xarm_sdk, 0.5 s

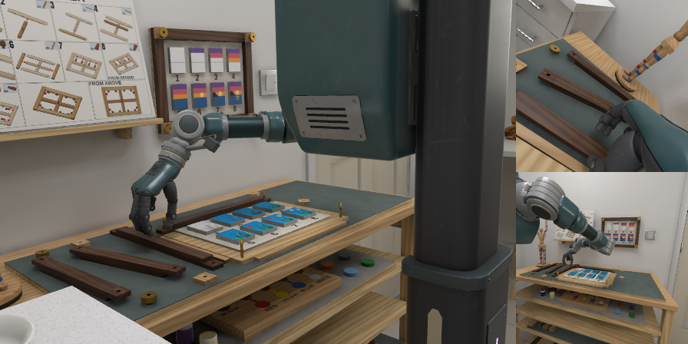R 503 59 61, 0 1 -100, -1 100 1, 36, tips 15 21 124, 23 73 125, 7 72 125, -10 40 66, -21 39 59. Base. Camera -322 611 357, 68 -71 -19, -73 -69 -4
arm.set_servo_cartesian([502.6, 59.5, 61.3, 179.7, 0.3, -179.4])
arm.set_gripper_position(319)
arm.move_thumb(15.2, 21.4, 124.2)
arm.move_index(23.4, 72.6, 125.3)
arm.move_middle(6.7, 72.4, 124.9)
arm.move_ring(-9.7, 40.0, 65.9)
arm.move_little(-21.4, 39.3, 59.3)
base.move(0.0, 0.0, 0.0)

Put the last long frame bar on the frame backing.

arm.set_servo_cartesian([500.9, 62.4, 41.0, 180.1, 0.3, -179.4])
arm.set_gripper_position(320)
arm.move_thumb(15.3, 21.3, 124.2)
arm.move_little(-20.9, 39.3, 58.8)
base.move(0.0, 0.1, 0.0)
